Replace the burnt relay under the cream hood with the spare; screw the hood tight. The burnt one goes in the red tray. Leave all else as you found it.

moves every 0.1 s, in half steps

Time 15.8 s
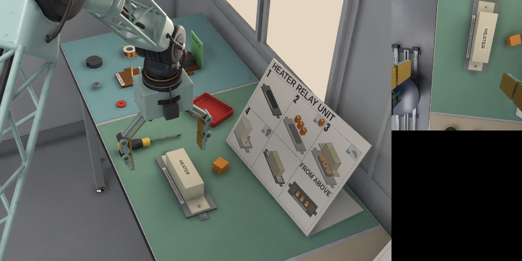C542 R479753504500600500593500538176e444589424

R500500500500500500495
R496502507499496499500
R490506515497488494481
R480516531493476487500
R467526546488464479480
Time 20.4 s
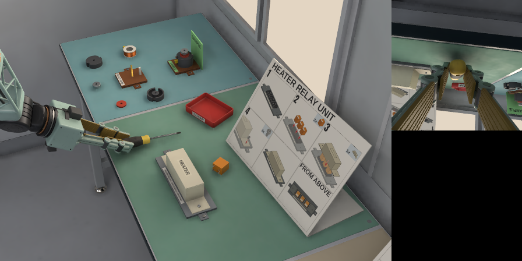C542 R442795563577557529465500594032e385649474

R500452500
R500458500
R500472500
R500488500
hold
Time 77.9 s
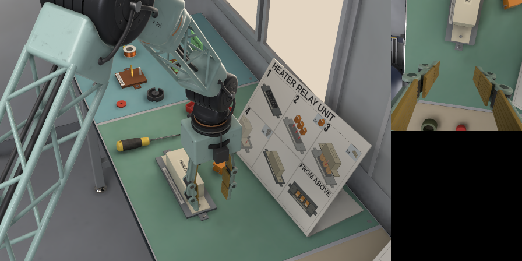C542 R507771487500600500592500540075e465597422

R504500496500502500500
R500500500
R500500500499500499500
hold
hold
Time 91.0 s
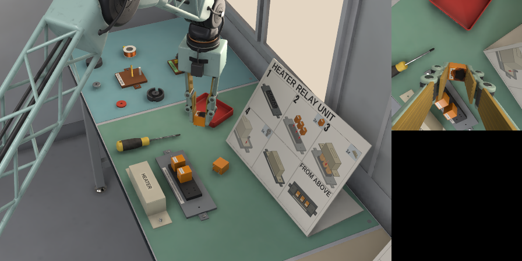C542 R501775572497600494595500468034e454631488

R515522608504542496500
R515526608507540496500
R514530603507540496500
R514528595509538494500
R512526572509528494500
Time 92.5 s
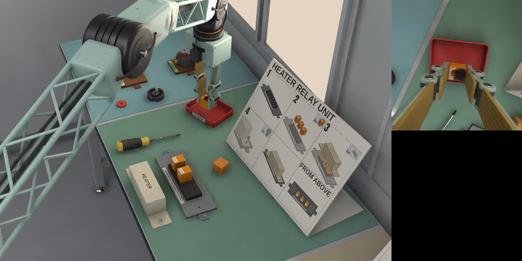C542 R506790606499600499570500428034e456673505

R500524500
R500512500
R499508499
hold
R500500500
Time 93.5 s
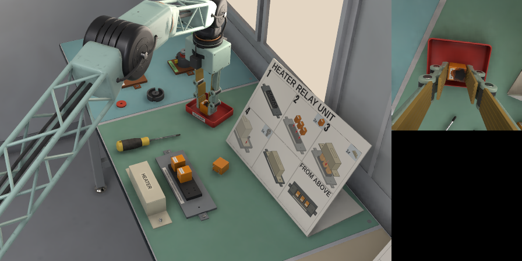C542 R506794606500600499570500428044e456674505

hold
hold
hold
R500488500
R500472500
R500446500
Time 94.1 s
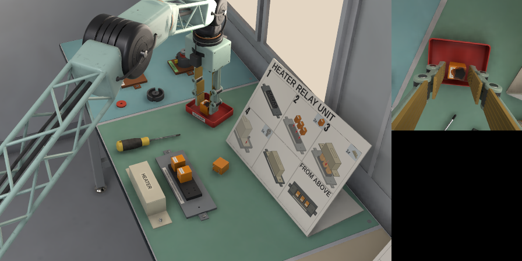C542 R506791606500600499570500428050e456672505

R500428497499496501500
R503428480503482509500
R509446461505468517500
R515466444508458523500
R514482439511452526500
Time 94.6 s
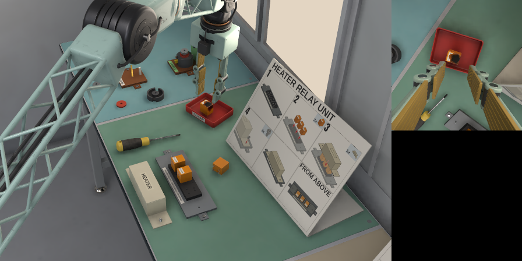C542 R508775598491600503583509445050e460657498

R514492437515450527500
R514494437519452526500
R515496435524454524500
R514498437525456523500
R517502437528460520500
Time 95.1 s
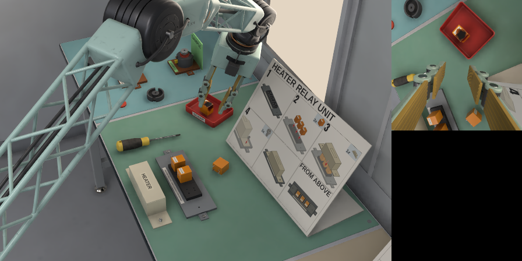C542 R511774581468594512594533491050e474646484

R515502438531462517500
R514504437534464515500
R514508437535466513500
R515510435537468512500
R517512437538470508500
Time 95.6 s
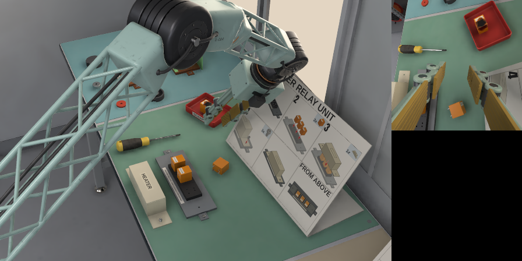C542 R514775564451583528586539534050e487640469

R515516438538474505500
R515518438540476501500
R517520437540478498500
R515522435541482496500
R514522439538486494500
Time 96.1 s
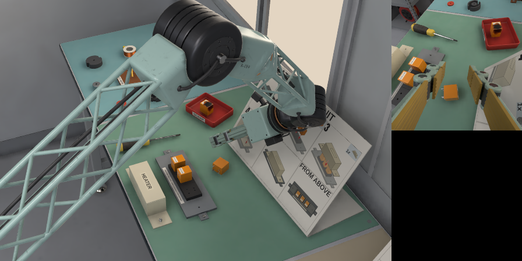C542 R518780548445569547575518563050e499639455

R512520446534488492500
R509516461524490493500
R506512475513494496500
R503506489504498499500
hold
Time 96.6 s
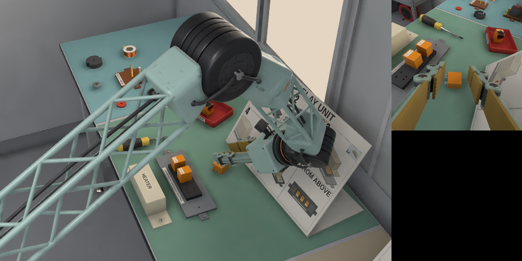C542 R520784538445561557572500570050e506640448

R500502500499498499500
hold
hold
R497508503499498501500
R493518507500494500500
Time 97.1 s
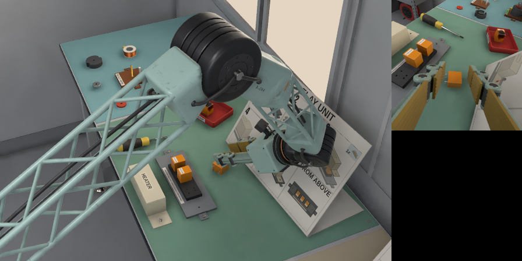C542 R520784538444562555571500571050e506641448

R491534511500490500500
R490542510500490500500
R496548507500494500500
R497542503
R500530500
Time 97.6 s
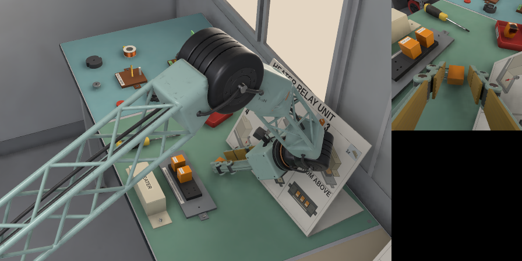C542 R518795540440562551565500576050e508652453

R500518500
hold
R500504500
hold
hold
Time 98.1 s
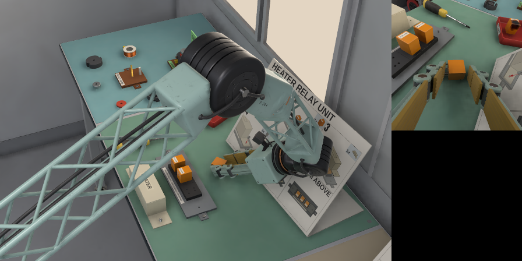C542 R519798540441562552566500575050e509653453

hold
hold
R500484500
R500466500499500501500
R500444500491504503500
R499434501483510505500
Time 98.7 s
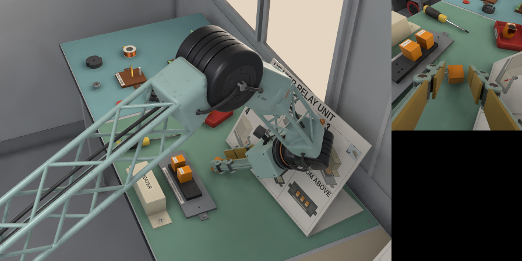C542 R519791540441562551567502574050e507648452

R496448501467520509500
R497472503455530513500
R496486504453534515500
R497488503453536512500
R497488503453538509500
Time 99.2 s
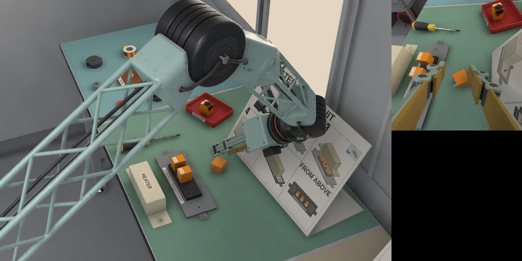C542 R518782541446573541582535545050e498636454

R496488504455540508500
R497490503456542506500
R497490503457542505500
R497492503459544504500
R497494503460546502500
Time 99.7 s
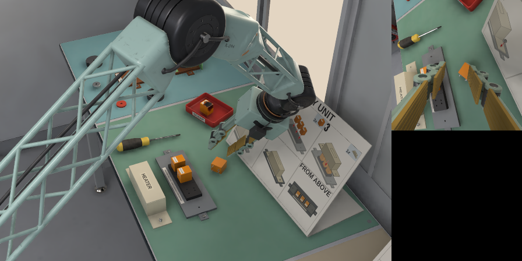C542 R517779541455584529587549492050e490629458

R496494504463546499500
R496494501463548497500
R496498501466550497500
R497498503468550495500
R497498503469550494500
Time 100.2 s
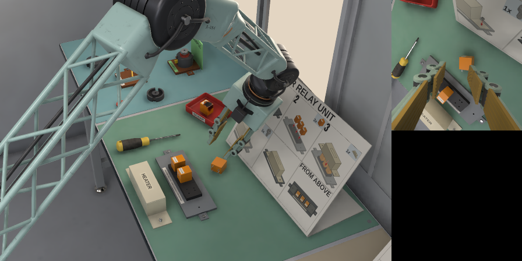C542 R516778542467592519570537439050e481623462

R496500504472552494500
R497502503475554491500
R497504503476554493500
R494504503478554491500
R497506503479554490500
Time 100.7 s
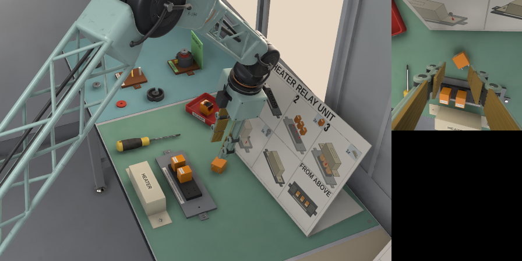C542 R515779543479597510529516406050e474620466

R494504503482554487500
R497506503485554487500
R497508503486556488500
R497510503487556487500
R497512503490552487500
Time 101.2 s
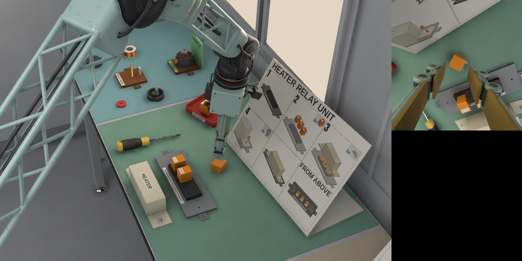C542 R515781544493600503477501403050e467619470

R496510501492548489500
R499508501494536491500
R499506501497522494500
R499504501499510496500
hold
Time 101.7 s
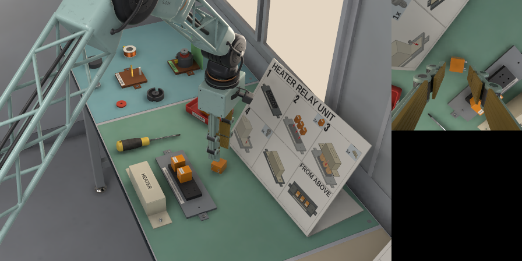C542 R514783544500600500450500413050e464619473

R500498500
R501500499500500500500
R500500500
hold
R500504500
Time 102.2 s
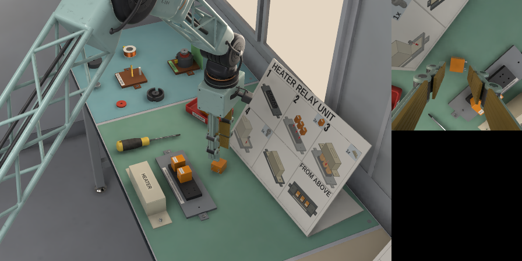C542 R514783544500600500450500413050e463619473

R501514499
R501528499
R501540499
R501546499
R499544499
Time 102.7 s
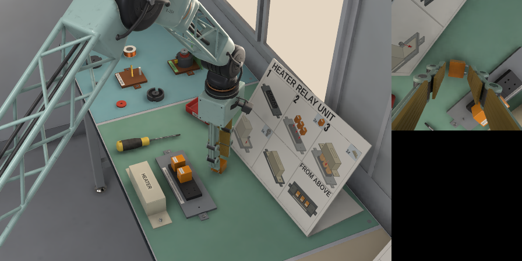C542 R514793544500600499450499413050e465624476

R500534500
R500522500
R500512500
hold
R500500500
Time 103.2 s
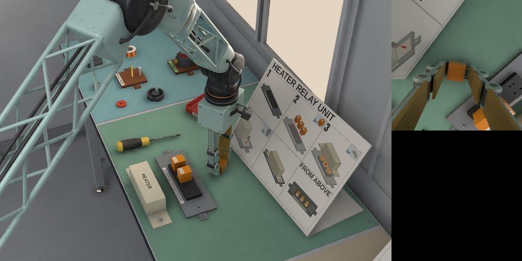C542 R514797544500600500450500413050e467627477

hold
hold
R500500500500500500460
R500500500500500500460
R500500500500500500460
R500500500500500500490
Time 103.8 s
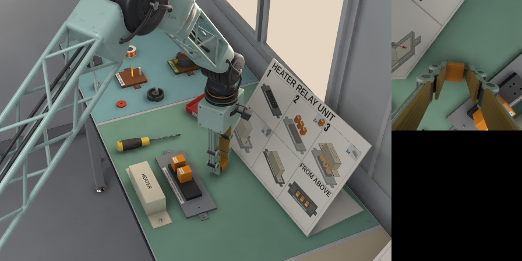C542 R514797544500600500450500413042e467627477

R500494500500500500490
R500486500500500500490
R500470500
R500456500
R499452499
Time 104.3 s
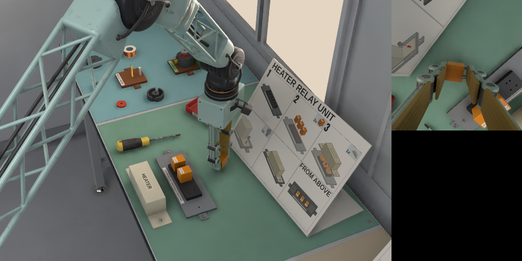C542 R514791544500600500450500413042e465623475

R499464499
R500482500
R501492501
hold
hold
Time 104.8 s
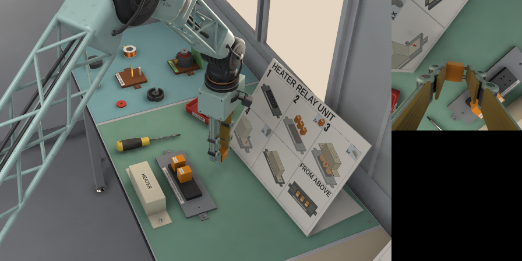C542 R514785544500600500450500413042e464620474

hold
R499502501500492500500
R499502501500480500500
R500504500500462500500
R501506499500446500500
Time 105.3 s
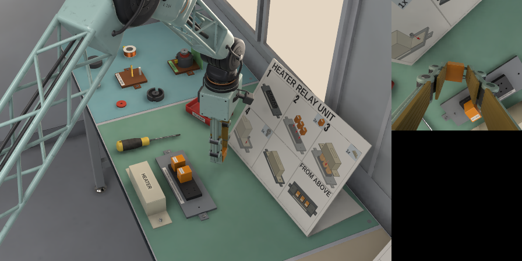C542 R514786544500600500470500405042e464621474

R501508501500440503500
R500508500500438503500
R500508500500436500500
R501508501500436500500
R501516501501436501500
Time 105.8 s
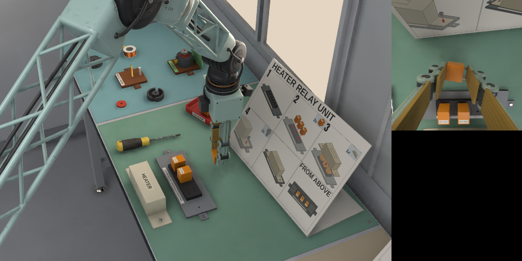C542 R514789544499600499531499405042e465622475

R500524500500442503500
R500532500500466500500
R500536500501488499500
R500528500
R500514500
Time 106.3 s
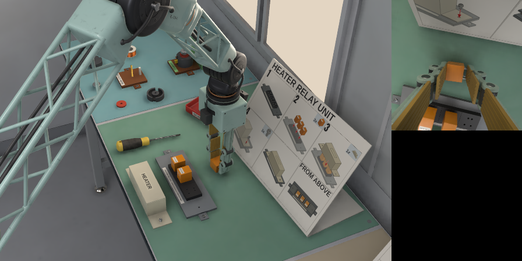C542 R514797544499600499551500414042e467628477

hold
hold
R500500500499500501515
hold
hold
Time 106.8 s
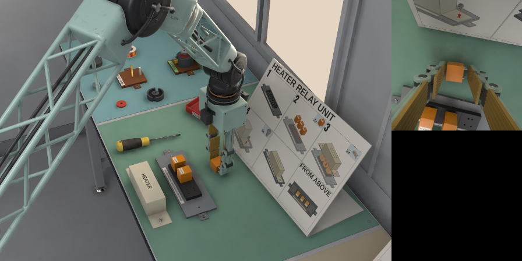C542 R514797544498600499551500414056e467628477

hold
hold
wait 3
R500486500
R500468500500498500500
R500444500499494499500
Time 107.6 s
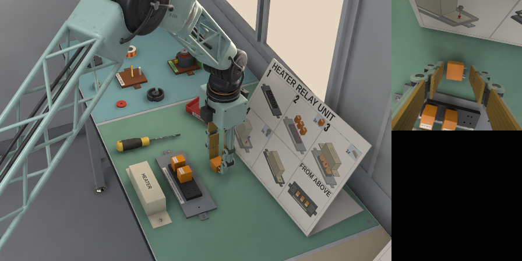C542 R514793544498600499552500414057e467626476

R499434501494486500500
R496452504483466500500
R494484506473448501500
R496506510467442501500
R496504507465442498500
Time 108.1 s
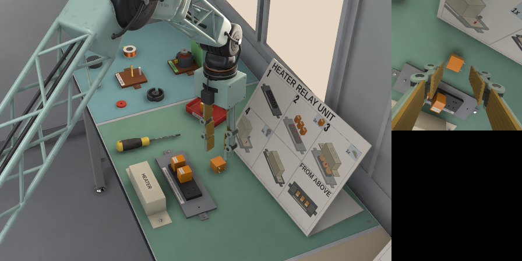C542 R514784545501599483578489439057e462628481

R494504508462442498500
R494506508460442499497
R496506507458446499500
R494504508456446498500
R493506510452448499500
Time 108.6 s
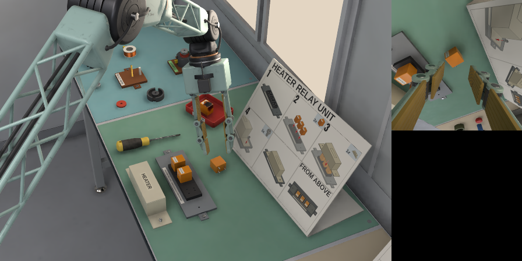C542 R512784547516588455597478493054e453646497

R494504508449452499500
R496506507446456499500
R493504507442458498500
R494504508442462498500
R493504510442468498497
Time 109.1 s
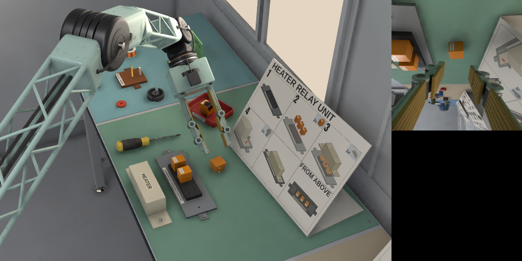C542 R511784550538561430591490540054e442675512

R494504506453478495500
R496506504468488495500
R499500499482494495500
hold
hold
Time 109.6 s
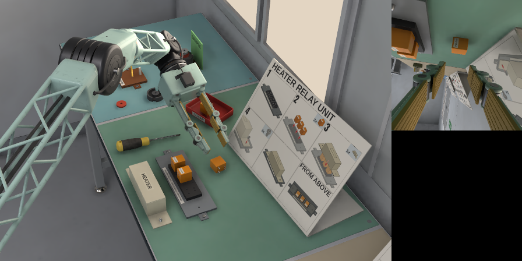C542 R510784551546543422586500551051e437694517

hold
R500502500
hold
hold
hold
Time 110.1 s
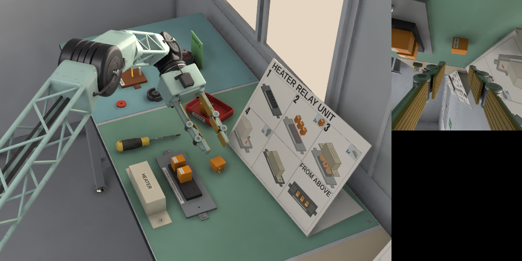C542 R510784551547542422586500551051e437695517

R504508496
R506518492
R507534487
R507544487
R506546492
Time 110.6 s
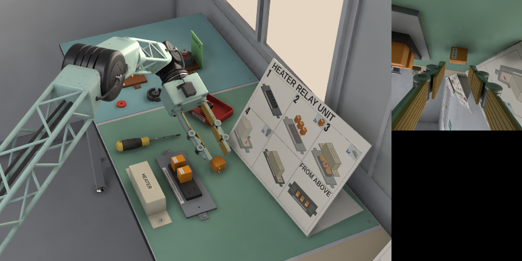C542 R512792548546542422586500551051e438698517

R503542497
R500530500
R500518500
hold
hold
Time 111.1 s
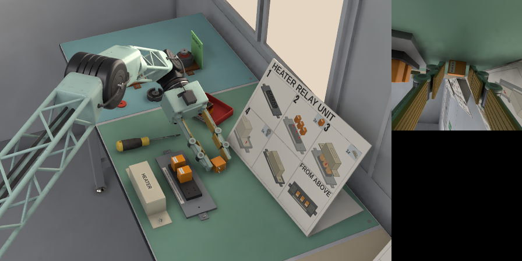C542 R512798548546542422586500551051e439704517

hold
hold
R500502500500500500460
R500502500500500500460
R500500500500500500460
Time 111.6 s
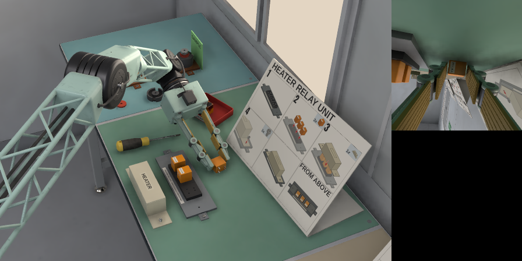C542 R512798548547542422586500551036e439704517

R500500500500500500460
R500500500500500500490
R500500500500500500490
R500498500500500500490
R500490500
R500478500
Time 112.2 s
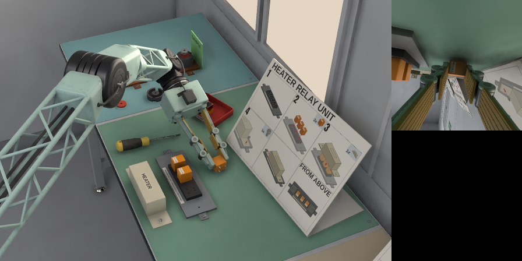C542 R512797548547542422586500551034e439703517

R499462501
R499452501
R500456500
R500472500500500500500
R500488500
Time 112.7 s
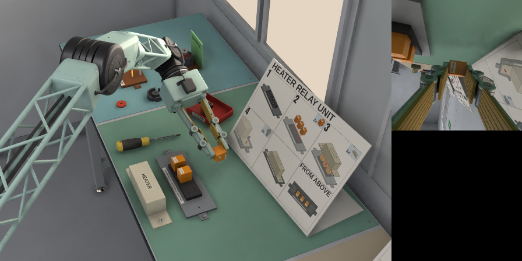C542 R511787548547542423586500552034e438693516

R500496500
hold
R500500500
hold
R500498497503500509500
